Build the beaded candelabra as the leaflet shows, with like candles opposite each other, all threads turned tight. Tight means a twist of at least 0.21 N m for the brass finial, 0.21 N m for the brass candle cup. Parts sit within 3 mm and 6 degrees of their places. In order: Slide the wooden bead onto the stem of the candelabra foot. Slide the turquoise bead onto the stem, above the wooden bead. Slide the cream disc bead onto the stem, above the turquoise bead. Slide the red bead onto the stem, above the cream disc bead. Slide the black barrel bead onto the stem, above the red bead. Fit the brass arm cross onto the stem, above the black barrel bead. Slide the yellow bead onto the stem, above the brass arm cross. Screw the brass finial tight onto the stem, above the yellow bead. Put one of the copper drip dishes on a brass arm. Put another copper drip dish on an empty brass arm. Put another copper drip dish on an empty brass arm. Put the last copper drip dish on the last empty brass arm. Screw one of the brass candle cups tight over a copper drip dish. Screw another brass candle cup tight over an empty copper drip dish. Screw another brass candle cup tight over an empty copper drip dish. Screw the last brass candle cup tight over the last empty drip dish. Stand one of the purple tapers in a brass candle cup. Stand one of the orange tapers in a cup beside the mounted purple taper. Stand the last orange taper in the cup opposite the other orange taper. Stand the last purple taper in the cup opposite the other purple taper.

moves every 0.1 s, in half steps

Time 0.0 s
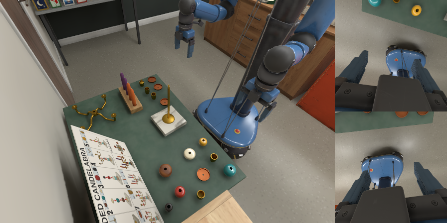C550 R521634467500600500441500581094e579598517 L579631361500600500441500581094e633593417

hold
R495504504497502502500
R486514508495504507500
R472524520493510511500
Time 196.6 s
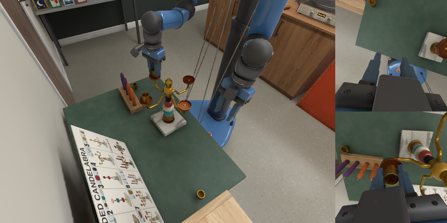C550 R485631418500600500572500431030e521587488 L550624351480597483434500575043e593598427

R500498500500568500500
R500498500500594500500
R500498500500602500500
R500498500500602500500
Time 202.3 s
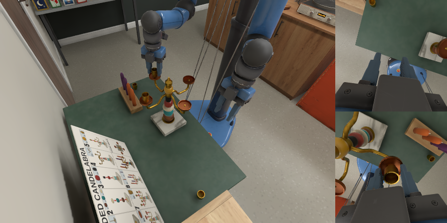C550 R485631418500600500403500526039e521587488 L550624351480597483434500575043e593598427

R500500500500398500500
R500498500500398500500
R500498500500396500500
R500500500500396500500
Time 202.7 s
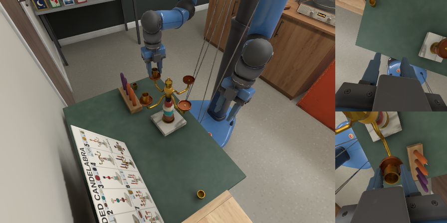C550 R485631418500600500413500450039e521587488 L550624351480597483434500575043e593598427

R501500502500398500500
R501500502500398500500
R500500500500396500500
R500500500500396500500
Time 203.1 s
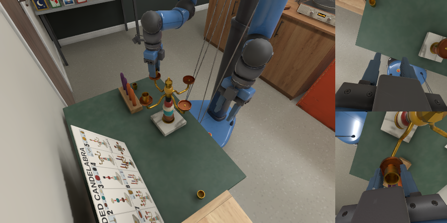C550 R485631418500600500474500403039e521587488 L550624351480597483434500575043e593598427

R500498500498396501500
R500498500500396500500
R500500500500398500500
R500500500500400500481
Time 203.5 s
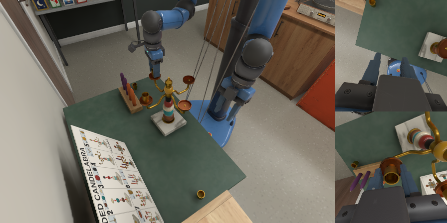C550 R485631418500600500550500413039e521587488 L550624351480597483434500575043e593598427

R501500502500416500500
R501498502500442500500
R500500500500488500500
R500500500500530500500
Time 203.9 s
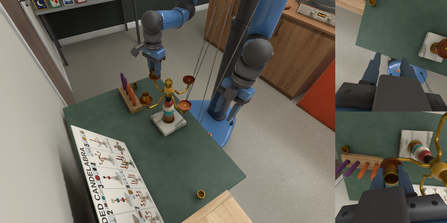C550 R485631418500600500572500430029e521587488 L550624351480597483434500575043e593598427

R500500500500568500500
R500500500500592500500
R498500501500602500500
R498500501500604500500
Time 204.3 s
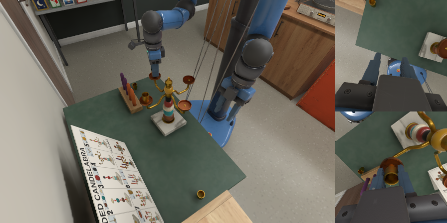C550 R485631418500600500511500401029e521587488 L550624351480597483434500575043e593598427

R498500501500604500500
R498500501500604500500
R498500501500604500500
R498500501500602500500
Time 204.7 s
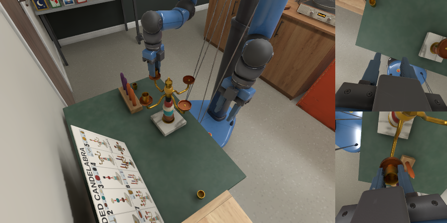C550 R485631418500600500437500422029e521587488 L550624351480597483434500575043e593598427

R500500503500602500500
R500500503500604500500
R500500503500604500500
R500500503500604500500
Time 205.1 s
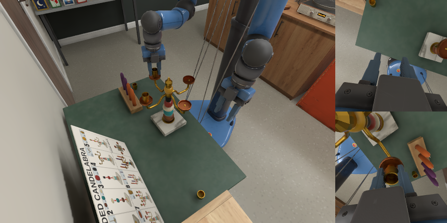C550 R485631418500600500401500489029e521587488 L550624351480597483434500575043e593598427

R500500503500604500500
R501500504500604500500
R501500504500604500500
R501500504500604500500
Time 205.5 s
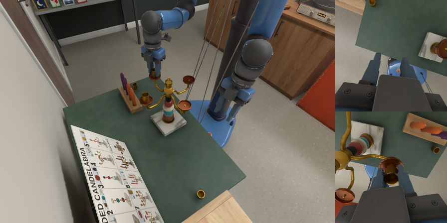C550 R485631418500600500423500563029e521587488 L550624350480597483434500575043e593598427

R501500504500604500500
R502500503500602500500
R502500503500602500500
R502500503500604500500
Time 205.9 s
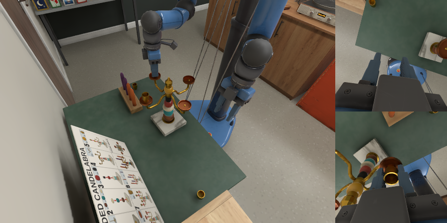C550 R485631418500600500490500599029e521587488 L550624351480597483434500575043e593598427

R502500503500604500500
R501500502500604500500
R501500502500604500500
R501500502500604500500
